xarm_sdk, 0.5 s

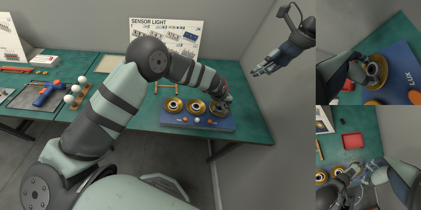R 578 -161 262, -42 55 -72, 58 -45 -68, 15, tips 12 25 104, 20 53 105, 5 53 105, -8 34 56. L 550 -124 51, 0 -1 -100, -71 71 -1, 46, tips 13 -10 104, 20 -68 105, 5 -68 105, -8 -34 54. Base. Head 22 54. Camera 122 26 548, 54 22 -81, 37 -93 0
right.set_servo_cartesian([578.1, -160.9, 261.6, -136.8, -8.0, 45.3])
right.set_gripper_position(160)
right.move_thumb(12.5, 25.4, 104.5)
right.move_index(20.1, 53.0, 105.2)
right.move_middle(5.0, 53.3, 105.5)
right.move_ring(-8.3, 33.9, 55.5)
left.set_servo_cartesian([550.3, -124.2, 51.2, -179.6, -0.3, -134.9])
left.set_gripper_position(483)
left.move_thumb(12.7, -9.7, 104.1)
left.move_index(19.6, -68.1, 105.4)
left.move_middle(4.9, -68.1, 104.6)
left.move_ring(-8.2, -34.0, 54.0)
base.move(0.0, 0.0, 0.0)
head.move(22.0, 54.1)

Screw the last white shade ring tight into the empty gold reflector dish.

right.set_servo_cartesian([578.5, -160.7, 261.4, -136.8, -8.0, 45.3])
right.set_gripper_position(162)
right.move_thumb(12.5, 25.0, 104.4)
right.move_index(20.2, 52.9, 105.3)
right.move_middle(5.0, 53.3, 105.4)
right.move_ring(-8.3, 33.9, 55.1)
left.set_servo_cartesian([550.2, -124.1, 50.4, -179.6, -0.3, -135.0])
left.set_gripper_position(371)
left.move_thumb(12.8, -12.1, 104.2)
left.move_index(20.1, -61.9, 105.4)
left.move_middle(4.9, -59.3, 105.1)
left.move_ring(-8.2, -34.0, 55.8)
base.move(-0.2, 0.0, 0.0)
